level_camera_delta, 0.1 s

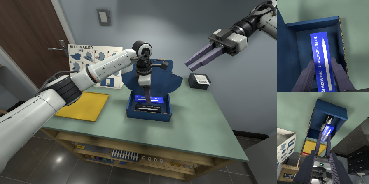R 229 208 404, -74 67 -7, 9 0 -100, 36. L 57 390 379, 17 99 -2, -12 0 -99, 40. Base. Head 10 42. Camera 1320, 0 67 74, 100 0 0

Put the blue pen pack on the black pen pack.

R500500500 L499525500500500500490 B500500500
